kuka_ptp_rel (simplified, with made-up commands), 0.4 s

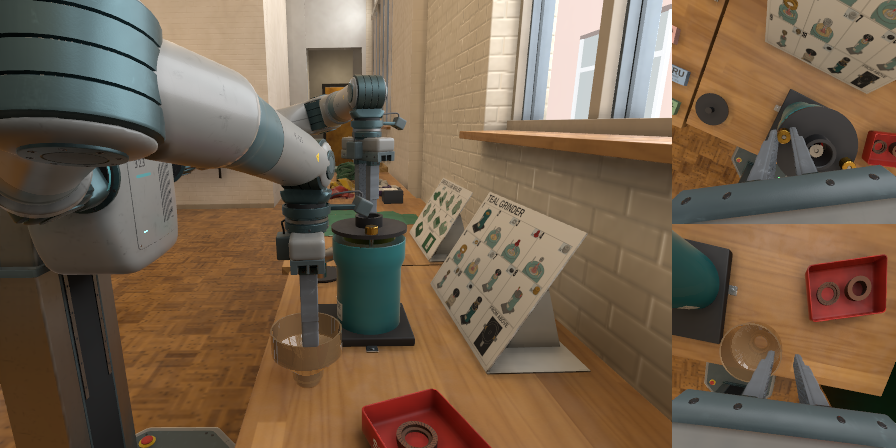R joints 114 52 -117 131 96 -74 71, 461 -252 135, 0 0 -100, 7 -100 0, 35. L joints 104 25 -88 101 -76 95 -68, 571 74 253, 0 0 -100, 57 -82 0, 23. Torso joints 602. Base. Camera 508 -823 449, -1 97 -24, 100 0 -2

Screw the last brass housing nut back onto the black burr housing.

R: PTP_REL {A1 -3.12, A2 -0.71, A3 -1.13, A4 1.40, A5 -4.24, A6 1.94, A7 2.93}
L: PTP_REL {A1 -1.66, A2 0.21, A3 2.33, A4 0.36, A5 -1.33, A6 1.36, A7 -21.83}
L: GRIP(14.3)
